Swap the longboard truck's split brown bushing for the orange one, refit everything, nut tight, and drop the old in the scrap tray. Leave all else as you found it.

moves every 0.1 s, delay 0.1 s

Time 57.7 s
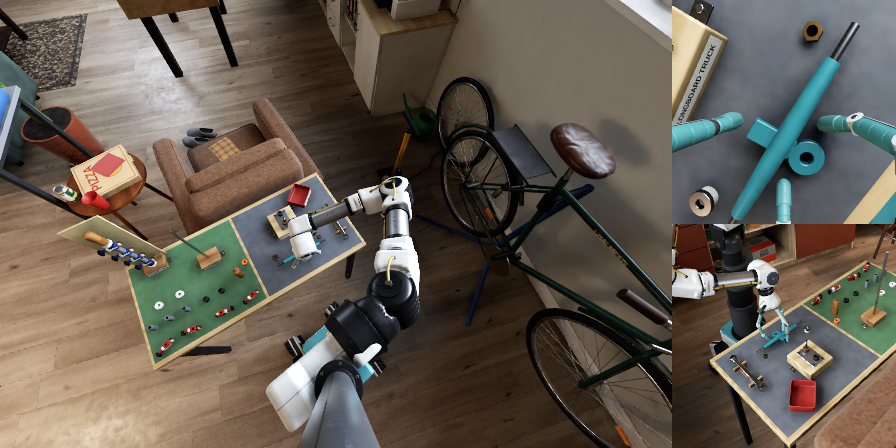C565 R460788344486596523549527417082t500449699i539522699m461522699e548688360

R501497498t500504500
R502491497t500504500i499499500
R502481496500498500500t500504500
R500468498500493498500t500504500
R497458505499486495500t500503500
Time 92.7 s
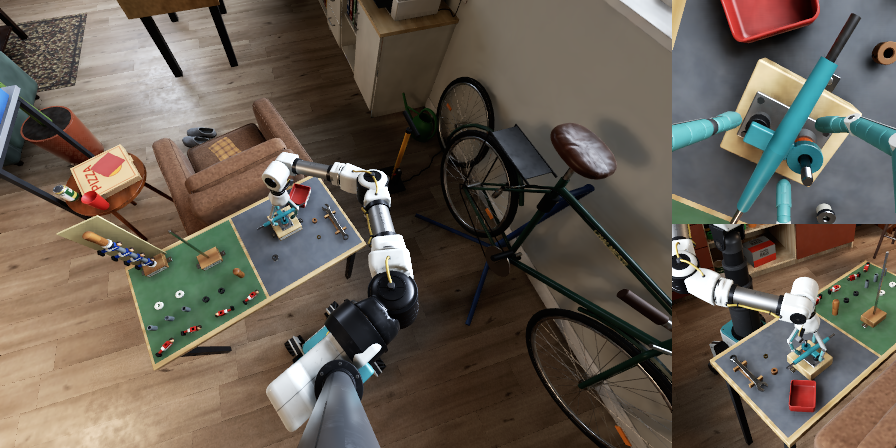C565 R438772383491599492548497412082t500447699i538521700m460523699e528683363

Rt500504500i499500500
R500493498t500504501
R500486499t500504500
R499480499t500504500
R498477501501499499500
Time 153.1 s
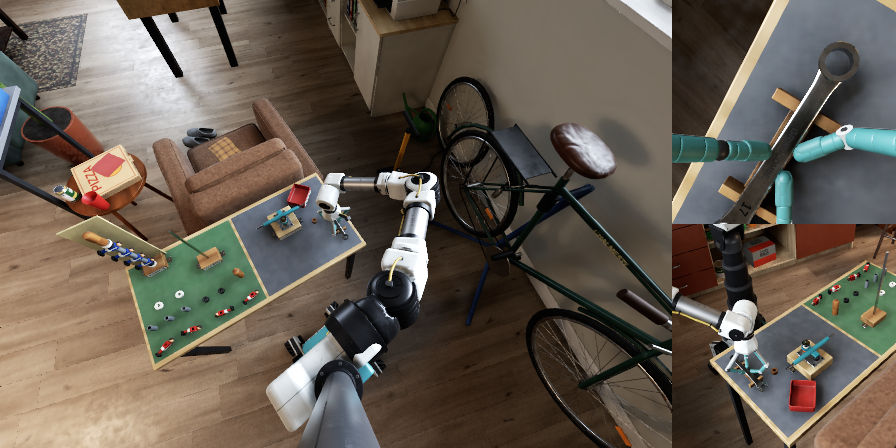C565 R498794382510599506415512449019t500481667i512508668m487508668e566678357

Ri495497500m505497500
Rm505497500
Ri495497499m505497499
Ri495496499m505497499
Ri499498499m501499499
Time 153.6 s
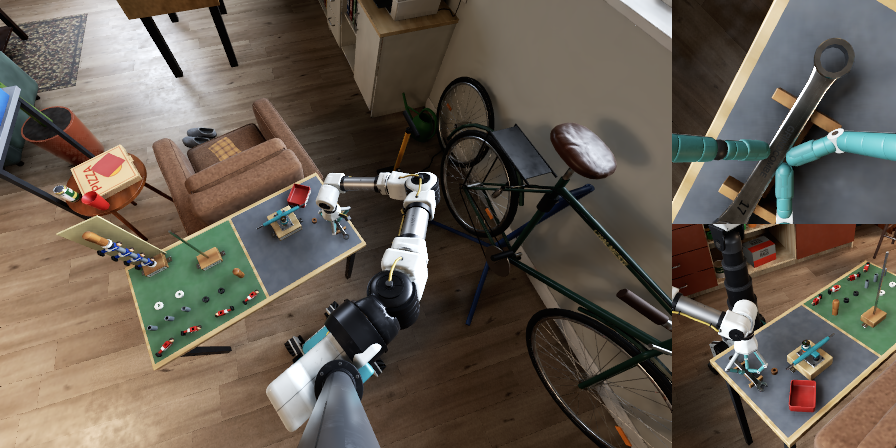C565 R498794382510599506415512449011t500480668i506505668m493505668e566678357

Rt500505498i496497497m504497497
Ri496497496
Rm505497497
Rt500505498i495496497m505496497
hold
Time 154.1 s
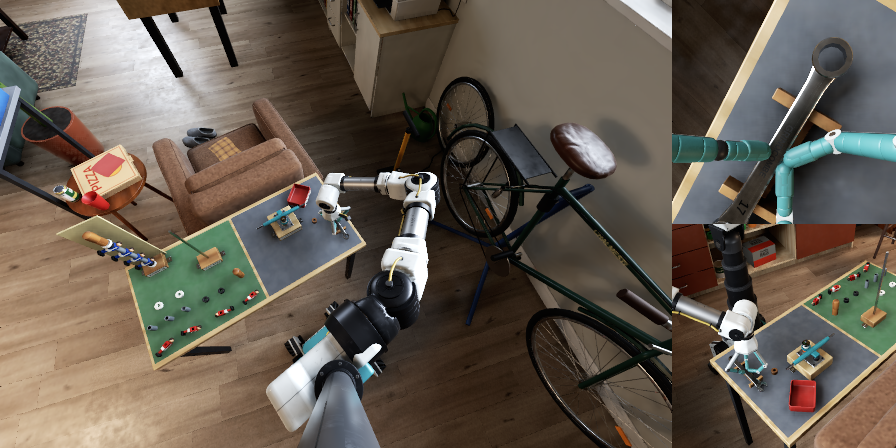C565 R498794382510599506415512449009t500481667i505504667m494504667e566678357

R500494498t500506497i493496496m507495496
R500489498
R500486499t500508496i492495495m508495495
R499485499i491495494m509494494
Rt500509495i491495494m509494494
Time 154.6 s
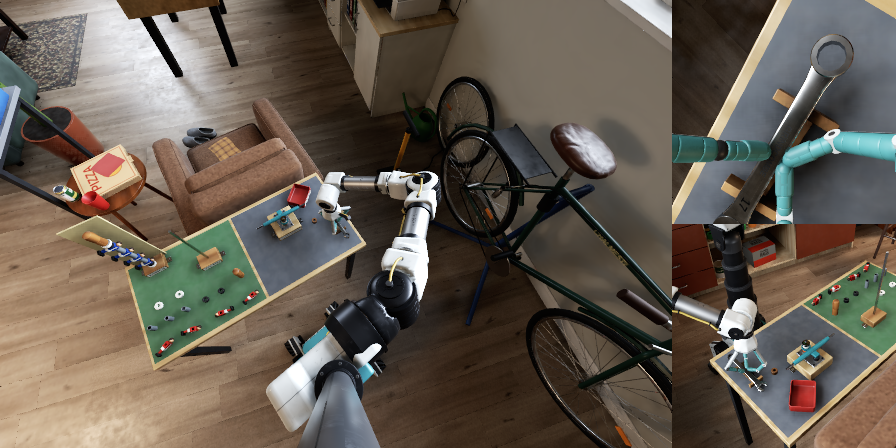C565 R498792381510599506415512449008t500481667i505503667m495504667e567678357

R499492499t500510495i490494494m510494494
hold
R500497499t500511494i489493493m511493493
hold
Rt500512493i487493492m512492492
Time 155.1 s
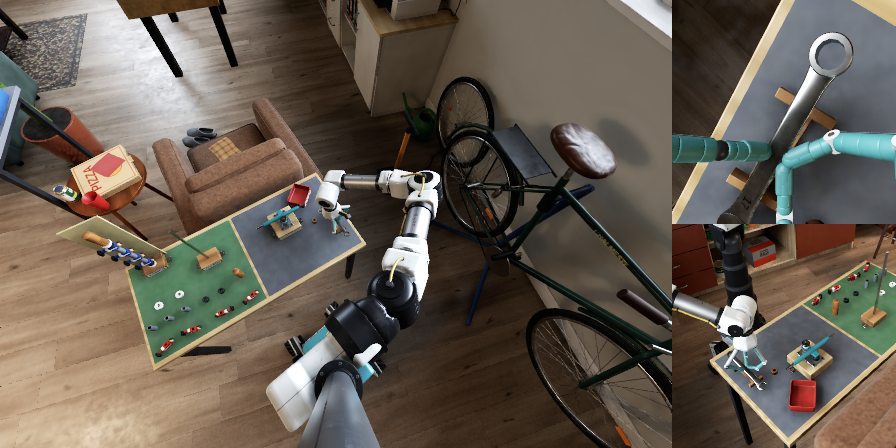C565 R498789382510599506415512449007t500481667i505503666m496503667e567677357

R500497499t500513493i487492492m513492491
R500489499i486492491
R500480499t500514492m514491490
R500467499t500515492i485491490m515491490
R499458499500499500500t500516491i484491489m516490489
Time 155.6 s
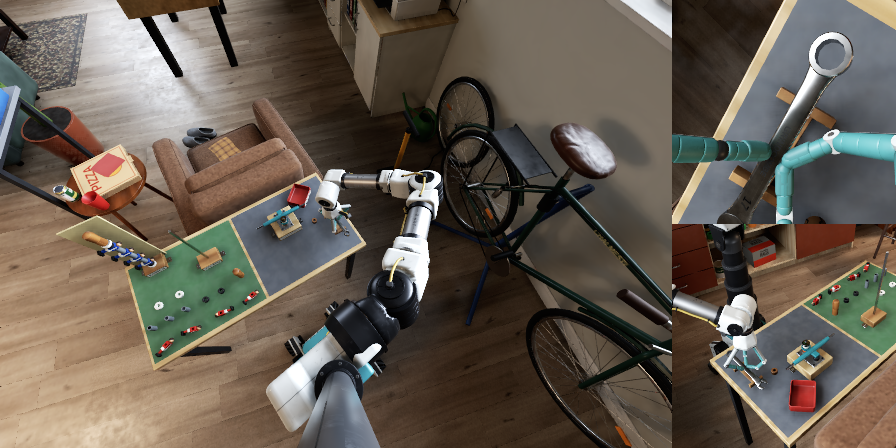C565 R498787382510599506415512449007t500481667i504503666m496503666e568676356

R495452502500494501500
R490450506499486502500t500517490i483490488m517490488
R483460512499475504500
R477471517499465506500e499490502
R473484521500458507500
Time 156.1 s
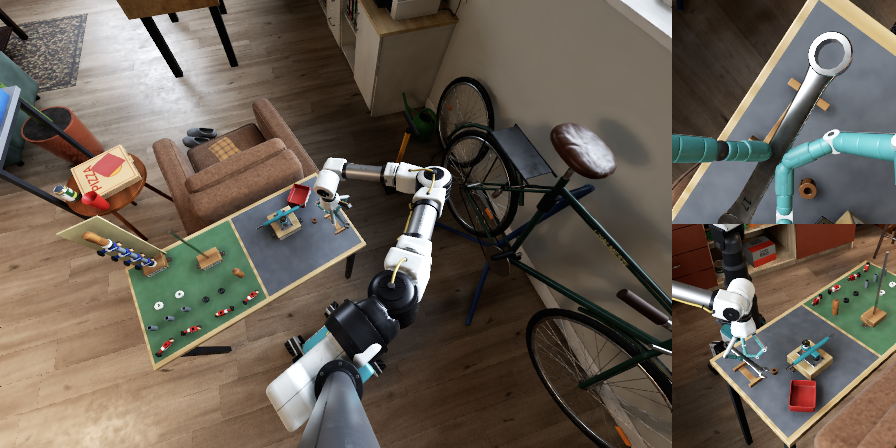C565 R495770384507600507422510439006t500482667i504503666m496503666e571670356

R470492523502455508500
R470496523503454508500
R469497524505453508500
R469498523506453508500
R469498523508453507500
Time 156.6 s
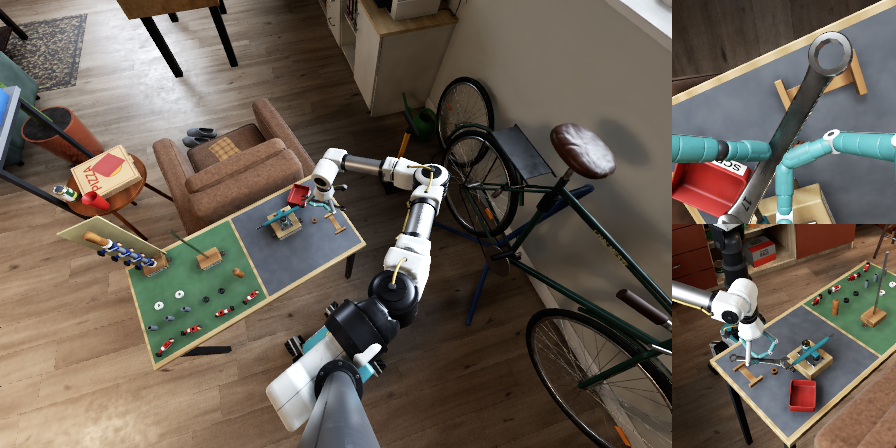C565 R483767393493599508469505405006t500482667i504503666m496503666e568670358

R470498523509453507500
R469498523511453507500
R469499524512454508500e489506503
R469499524514454508500
R468499522514454507500
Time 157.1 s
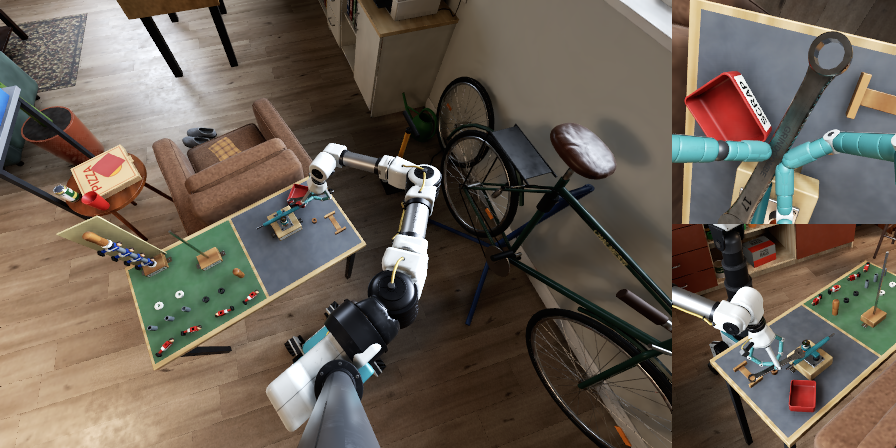C565 R470767403477597509530516406006t500482667i504503666m496503666e564672359

R467499520514454506500
R463501515512454505500
R459503509509455503500
R454505502506455502500
R452506497503457501500
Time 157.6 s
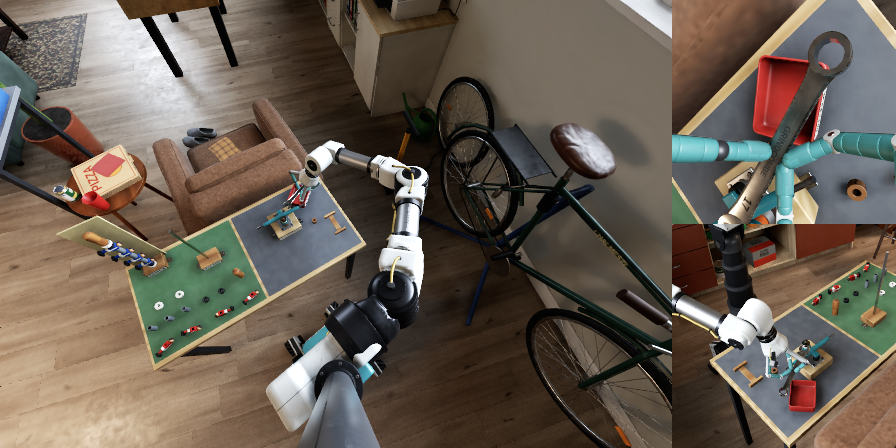C565 R455768411464593506577533445006t500482667i504503666m496503666e555677361

R453506494502459502500
R457505493501463502500
R466504494501471502500
R475502495501479502500
R485500496501488502500
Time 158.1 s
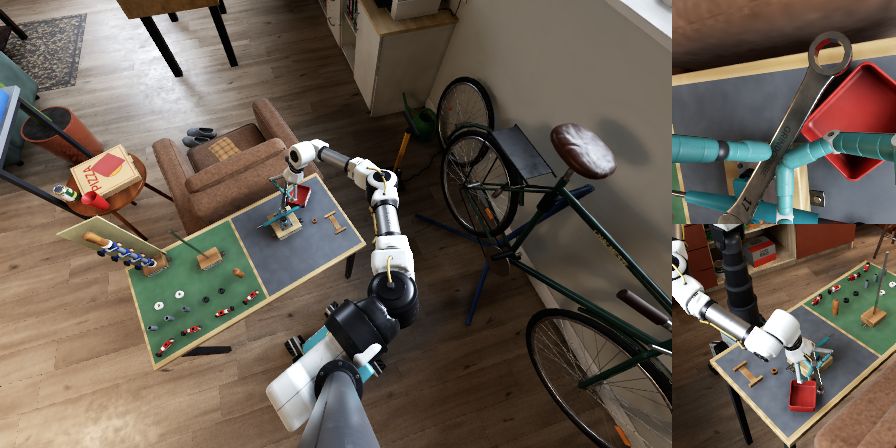C566 R438771408464593488593535492006t500482667i504503666m496503666e533683362

hold
hold
R500498498500499500500
hold
hold
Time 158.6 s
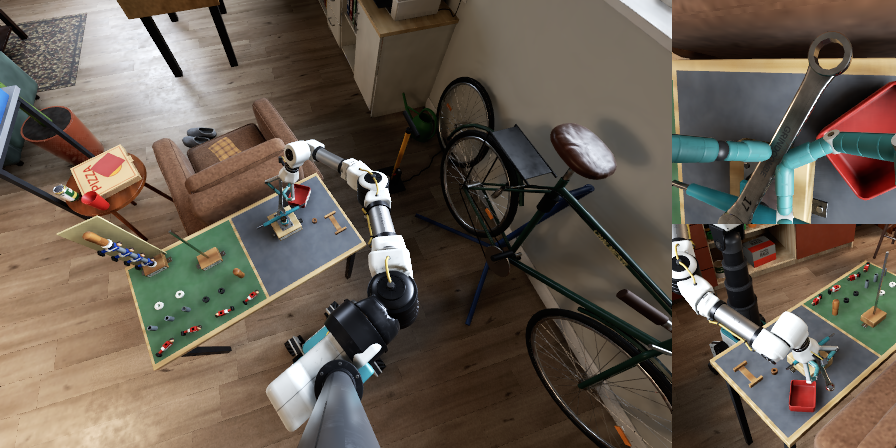C565 R435771408464592485593537502006t500482667i504503666m496503666e528684362

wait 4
R500497498
hold
hold
hold
R501500496500500502500
R502502494500501503500
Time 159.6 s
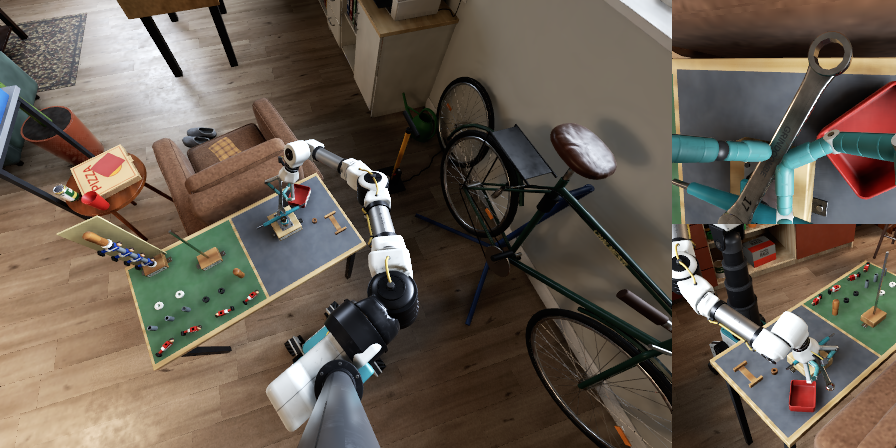C566 R435771407464592485593537503006t500482667i504503666m496503666e528684362

R504503491500501504500
R504502490
R504500490500501502500
R503499489
R504499490
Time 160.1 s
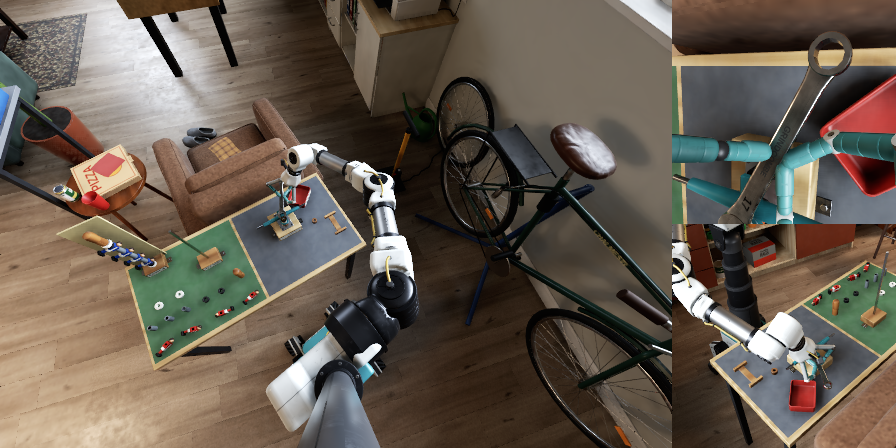C566 R435772405460591485591540501006t500482667i504503666m496503666e533686361

R503498489
R503498490
R503498491
R502498493
hold
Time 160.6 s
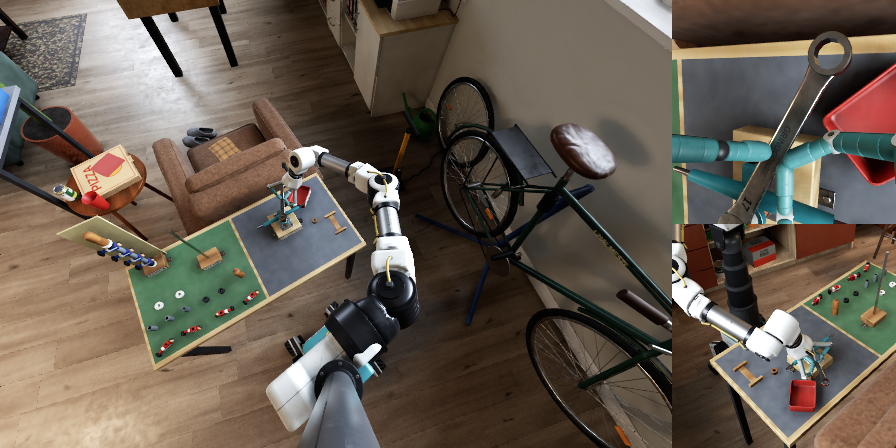C565 R437772401460590485591541501006t500482667i504503666m496503666e537686361

hold
hold
R503498497500503500500t500519488i480489486m519488486
R507498497500507500500t500522485i477487482m523486482
R513498497500513500500t500523485i476486482
R517498496500518500500
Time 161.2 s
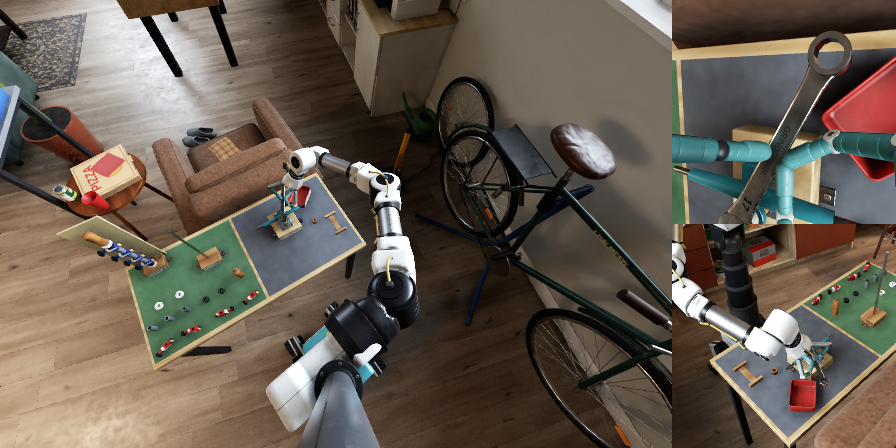C566 R438772401460590486591541499006t500482667i504502666m496503666e539686361

R520498494500521500500
R521498493500522500500
R522498491500523500500
R521498490500523500500
R521498488500523500500
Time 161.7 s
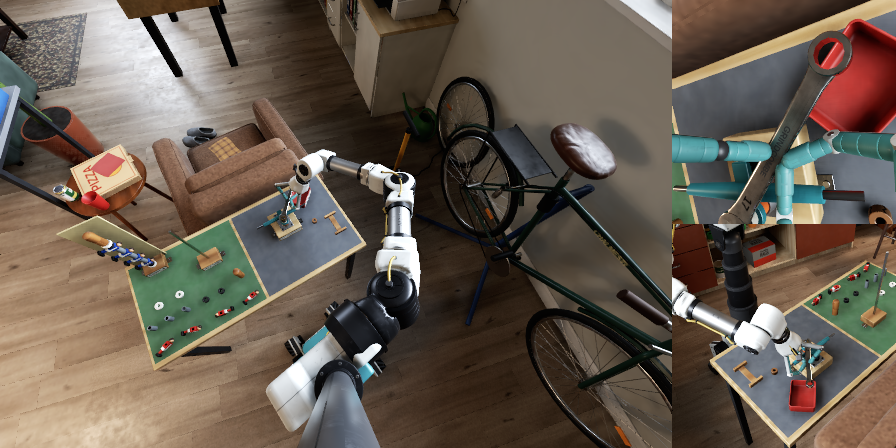C566 R444772401457590498588541474006t500481667i504502666m496503666e550683360

R520498487500523500500e526487497
R520498486500523500500
R519498484500523500500
R518498483500523500500
R517499482500523500500
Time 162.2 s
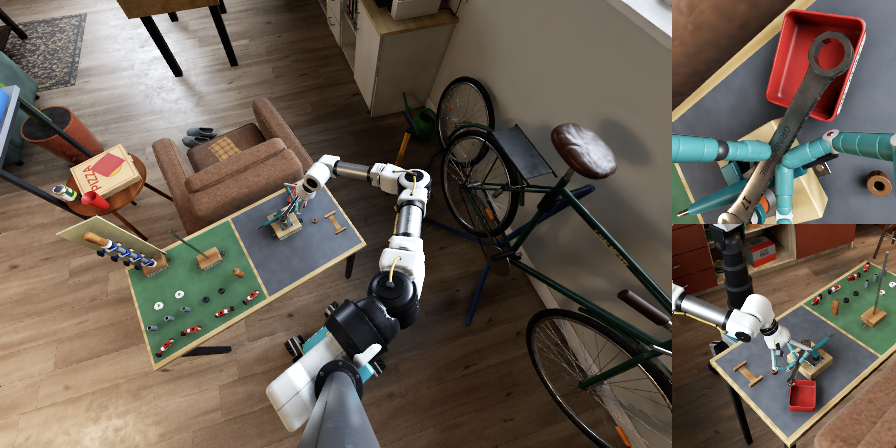C566 R452772398459590512575541448006t500481667i504502666m496503666e560678359

R516499480499523500500
R515498479499523500500t500524484m524486481
R514498478500523500500
R513498477500523499500
R512498476500522499500
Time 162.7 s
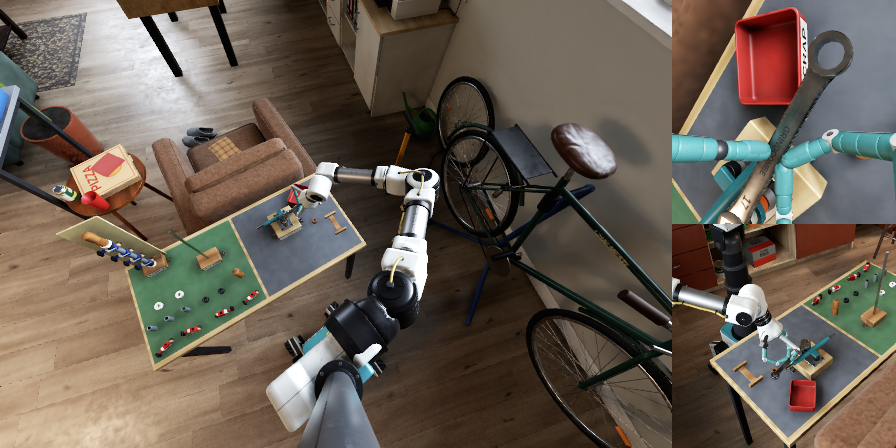C566 R458772393464590524555541427006t500481667i504502666m496502666e565675357

R510498475500522500500
R509499474500523500500
R508499473500523500500
R506499472500523500500e491504502
R504498472500523500500
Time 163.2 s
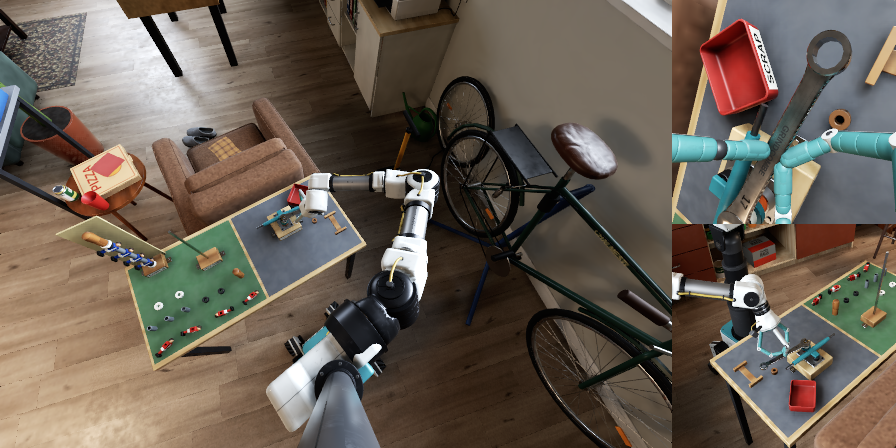C566 R462772387474591533530541414006t500480667i504501666m496501666e565677357

R503498472500523500500
R501498471500523500500
R500498470500523500500
R498498469500523500500
R496498469500523500500
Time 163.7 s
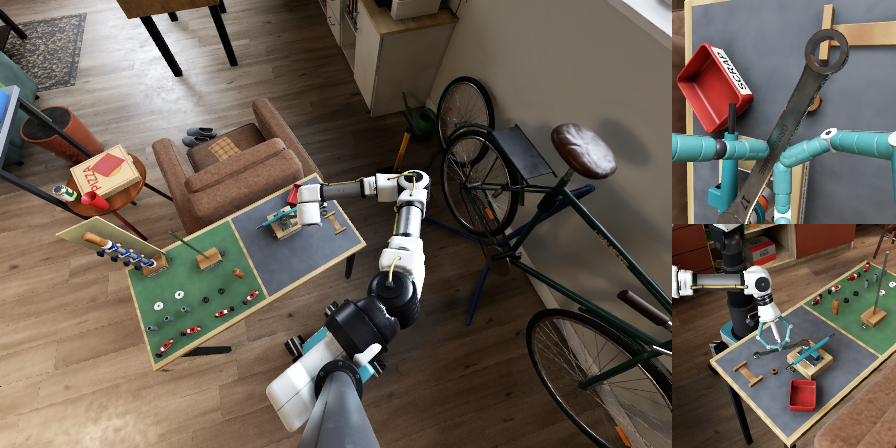C566 R463772380484591539505540409006t500480667i504500666m496501666e558680358

R494498469500523500500
R492498469500523500500
R490497469500523500500
R489497470501523500500
R487497470501522500500
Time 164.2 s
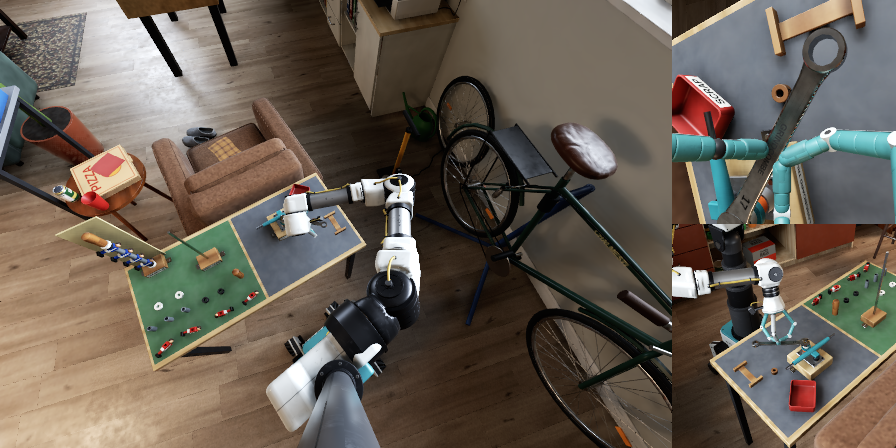C566 R463772371499591542473540412007t500479667i505500666m496500666e547686358

R486498472500521500500i476489481
R485497473500519500500m523489481
R485497476500516500500e473510498
R486497478501514500500e477508498
R487497480501511500500e481506498
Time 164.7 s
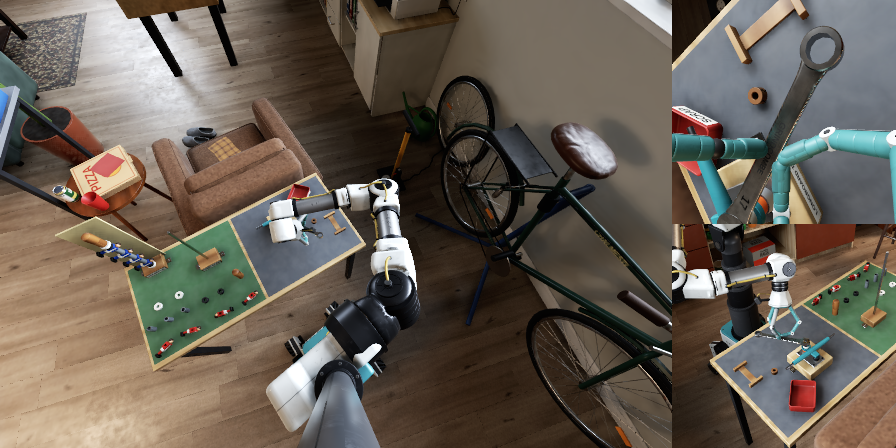C566 R460772365511591541450540423007t500478668i505499666m496499666e535691358

R487497482501508500500
R489497484500505501500
hold
hold
hold
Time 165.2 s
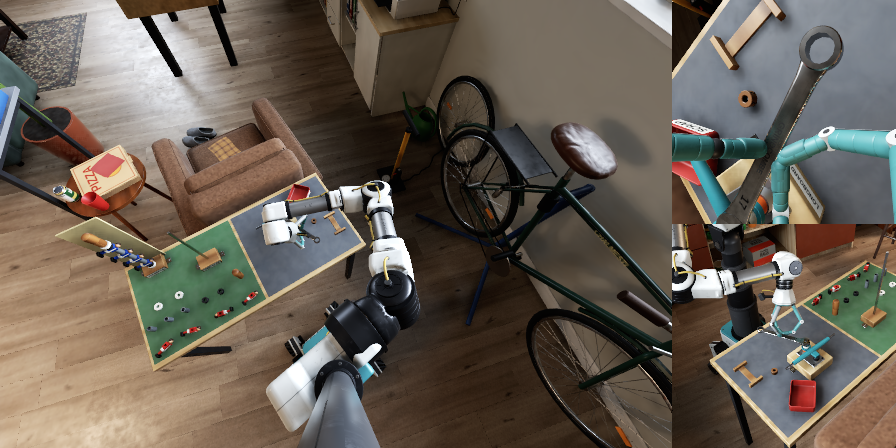C566 R458773362515591539442540430008t500478668i505498666m497499667e530693357

R490496487501502500500
R489496485501504500500
R487497484501506500500
R486497484500506500500
R485497483500507500500
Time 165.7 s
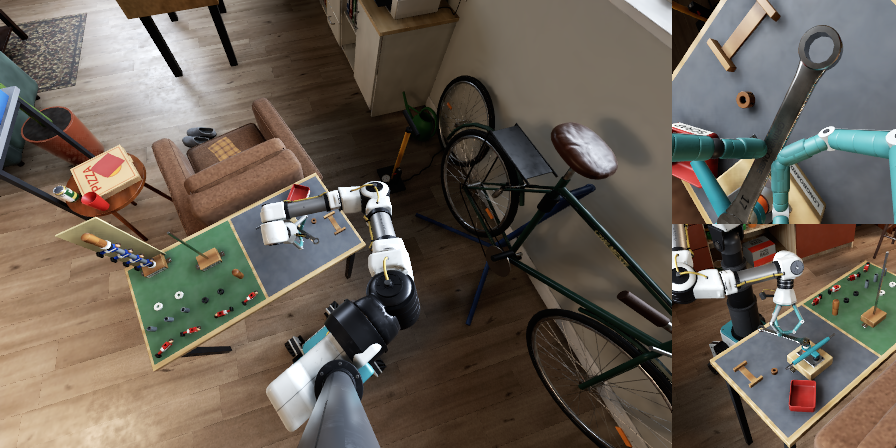C566 R457773361517591539438540432008t500477668i505498666m497499667e528694356

R485496484500507500500
R485496484501507500500
R484496484501506500500
R484496484501506500500
R484496485500506500500
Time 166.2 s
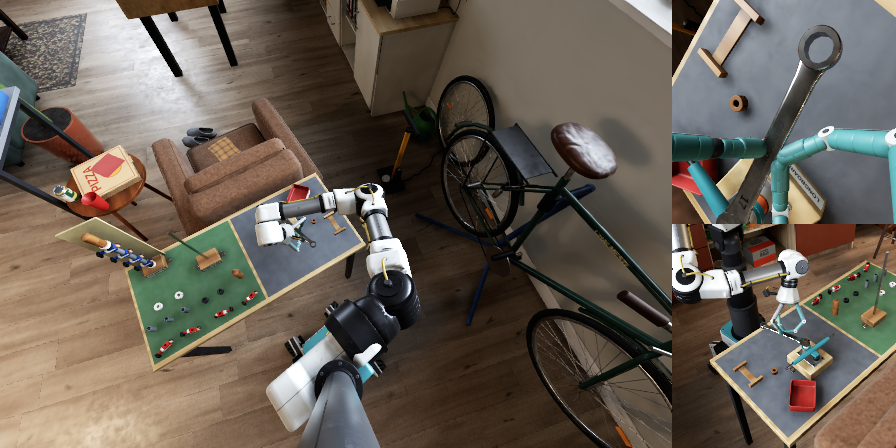C566 R455773359521591537432540439008t500477668i505498666m497498667e524696356

R483496485500506500500
R483496485500506500500
hold
hold
R487496489501501500500
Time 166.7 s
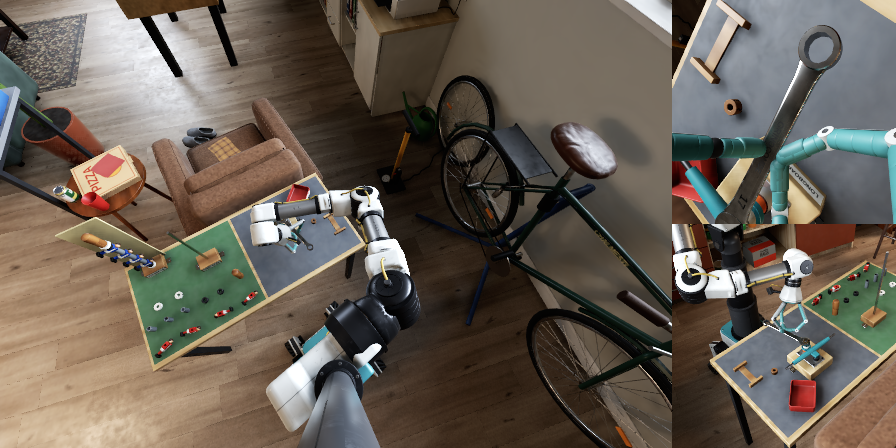C566 R454773358524591535427540445009t500477668i505497667m497498667e520697355

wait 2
R488496489
hold
R487496489500500500500
R486496488500501500500
hold
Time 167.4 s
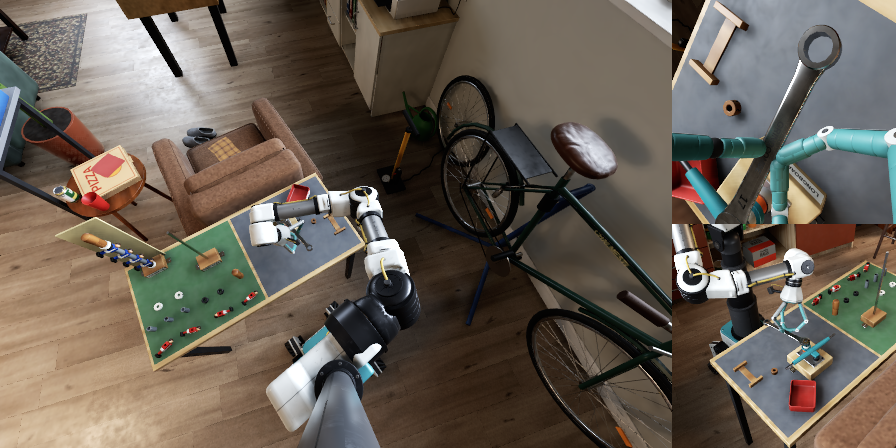C566 R453773358525591535426541446009t500476668i505497667m497498667e519697354

hold
hold
hold
R487496489501501500500
R486496489
R485496489501502500500
